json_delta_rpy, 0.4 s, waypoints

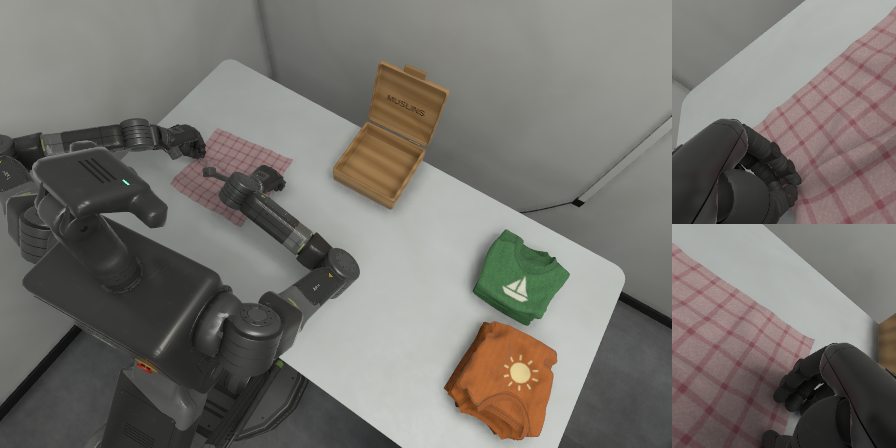R 447 41 15, 1 7 -100, 100 -2 0, 26, tips 15 26 125, 21 67 125, 4 67 125, -13 68 122, -27 70 110. L 461 281 20, -2 -7 -100, -99 14 1, 0, tips 16 -46 122, 24 -55 125, 4 -53 124, -12 -49 121, -28 -51 109. Base. Camera 26 -410 1072, 36 19 -91, 44 -90 -1

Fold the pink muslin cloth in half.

{"right": {"position": {"x": -0.9, "y": -0.4, "z": -3.0}, "rotation": {"roll": -0.1, "pitch": 0.1, "yaw": 0.0}, "grip": 0.04, "thumb": {"thumb_x": 1.6, "thumb_y": 19.2, "thumb_z": -5.5}, "index": {"index_x": 0.0, "index_y": -9.1, "index_z": -2.6}, "middle": {"middle_x": 0.0, "middle_y": -4.9, "middle_z": -1.4}, "ring": {"ring_x": 0.0, "ring_y": -5.9, "ring_z": 0.0}, "little": {"little_x": 0.0, "little_y": -5.9, "little_z": 0.0}}, "left": {"position": {"x": 0.5, "y": 0.0, "z": -0.1}, "thumb": {"thumb_x": 3.1, "thumb_y": -23.7, "thumb_z": -12.5}, "index": {"index_x": -3.7, "index_y": 16.7, "index_z": -7.2}, "middle": {"middle_x": 0.9, "middle_y": 6.2, "middle_z": -3.5}, "ring": {"ring_x": 0.0, "ring_y": 0.1, "ring_z": 0.0}, "little": {"little_x": 0.1, "little_y": 0.0, "little_z": 0.0}}}
